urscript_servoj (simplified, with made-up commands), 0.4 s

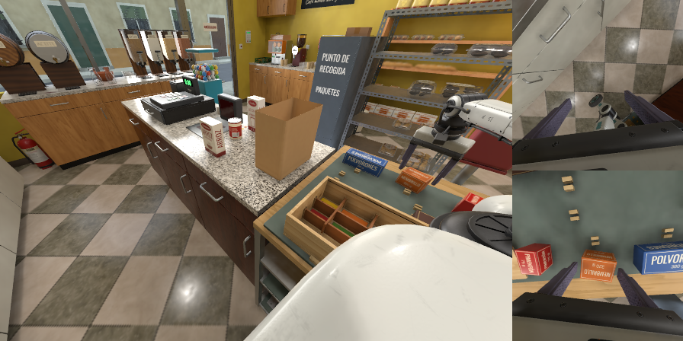R joints 73 108 -82 54 -88 80 -133, 127 -839 75, -3 -17 -98, 99 -17 0, 96. L joints 117 118 -101 132 -90 108 -104, 217 466 93, 0 0 -100, 87 -50 0, 128. Torso joints 375. Base. Head -40 38. Camera 136 -55 477, 60 -51 -62, -64 -77 0
right: servoj([1.2693, 1.8923, -1.4301, 0.9487, -1.5373, 1.3884, -2.3279])
right: rq_move(63)
left: servoj([2.0408, 2.0600, -1.7552, 2.3123, -1.5698, 1.8882, -1.8185])
left: rq_move(0)
set_torso([0.375])
set_base([0.000, 0.000, 0.0000])
set_head([-0.6975, 0.6644])

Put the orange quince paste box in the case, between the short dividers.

right: servoj([1.2703, 1.8915, -1.4393, 0.9481, -1.5319, 1.3806, -2.3283])
right: rq_move(105)
set_base([0.000, 0.000, -0.0004])
